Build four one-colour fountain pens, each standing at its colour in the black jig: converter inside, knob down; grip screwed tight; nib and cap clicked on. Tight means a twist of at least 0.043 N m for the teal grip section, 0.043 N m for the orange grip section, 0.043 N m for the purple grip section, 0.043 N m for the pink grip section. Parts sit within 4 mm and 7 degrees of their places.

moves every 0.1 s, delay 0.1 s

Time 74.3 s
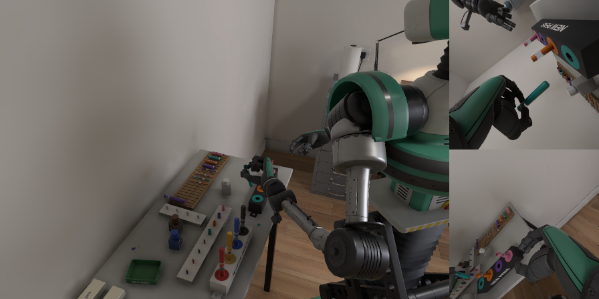C532 R569683540429529436448540576025t515527624i524567625m506568625r490540567l479539560e679648496 L517670492417499556444504417002t518466606i518443608m506455562r490457555l478458551e564636370

L522509489509502518500
L513508493506502512500
L506505497503501506500
L502502500
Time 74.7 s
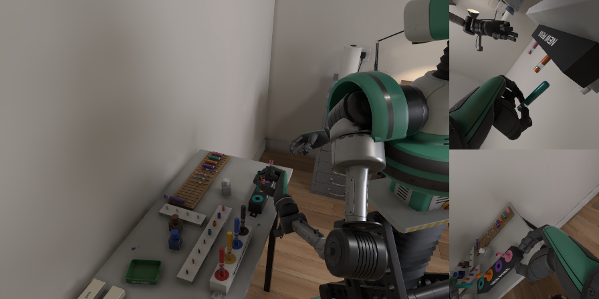C532 R569684540429529436448540576025t515527624i524567625m506568625r490540567l479539560e679649496 L526672487422471556441501419002t518466606i519443608m506455562r490457555l478458551e564637371

hold
hold
hold
L499503500499500500500
L499506500498500500500
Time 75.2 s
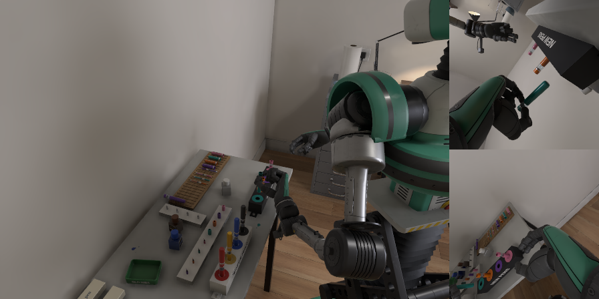C532 R569684540429529436448540576025t515527624i524567625m506568625r490540567l479539560e679648496 L527672487423469556441501419002t518466606i519443608m506455562r490457555l478458551e564637371

L498510501497500500500
L498514502497500499500
L498514501
L499512501499500500500
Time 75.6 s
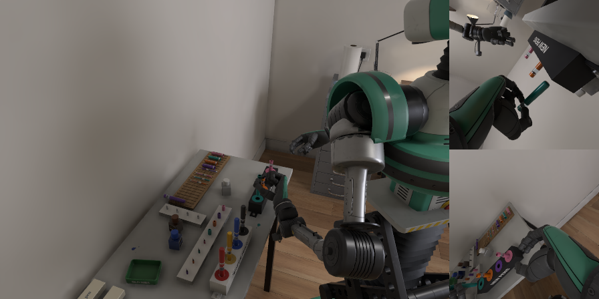C532 R569684540429529436448540576025t515527624i524567625m506568625r490540567l479539560e679648496 L526676487423471557441498419002t518466606i519443608m506455562r490457555l478458551e563638372

L500509500499500500500
L500507500
L500504500
L500502500
